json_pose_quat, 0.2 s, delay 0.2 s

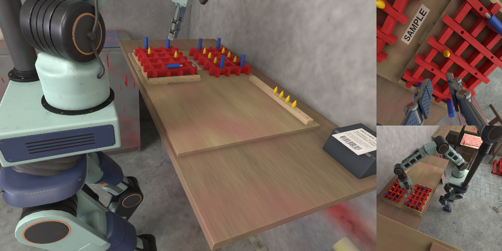R 400 440 998, -17 14 -97, -62 -78 0, 30. Base. Camera 64 -506 1273, 35 73 -59, 93 -36 10
{"arm": {"position": [0.400, 0.440, 0.998], "rotation": [0.039, -0.938, 0.327, 0.107], "gripper": 0.030}, "base": [0.000, 0.000, 0.000]}

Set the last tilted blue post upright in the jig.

{"arm": {"position": [0.387, 0.405, 0.990], "rotation": [-0.006, -0.968, 0.250, -0.017]}}
